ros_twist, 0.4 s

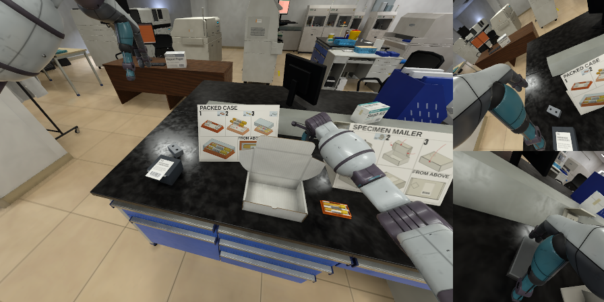R 860 -528 25, 1 0 -100, 74 -67 0, 119, tips 22 -14 152, 30 129 154, 6 130 155. L 763 223 488, 0 0 -100, -100 0 0, 119, tips 22 14 152, 30 -130 154, 6 -130 154. Base. Camera 197 -7 623, 74 -7 -67, -9 -100 0

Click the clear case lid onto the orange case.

right_twist: {linear: {x: 0.000, y: 0.000, z: 0.005}, angular: {x: 0.00, y: 0.00, z: 0.00}}
right_gripper: {position: 0.119}
right_thumb: {thumb_x: 0.000, thumb_y: 0.000, thumb_z: 0.000}
right_index: {index_x: 0.000, index_y: 0.000, index_z: 0.000}
right_middle: {middle_x: 0.000, middle_y: 0.000, middle_z: 0.000}
left_twist: {linear: {x: 0.000, y: 0.000, z: 0.000}, angular: {x: 0.00, y: 0.00, z: 0.00}}
left_gripper: {position: 0.119}
left_thumb: {thumb_x: 0.000, thumb_y: 0.000, thumb_z: 0.000}
left_index: {index_x: 0.000, index_y: 0.000, index_z: 0.000}
left_middle: {middle_x: 0.000, middle_y: 0.000, middle_z: 0.000}
cmd_vel: {linear: {x: 0.000, y: 0.000}, angular: {z: 0.000}}
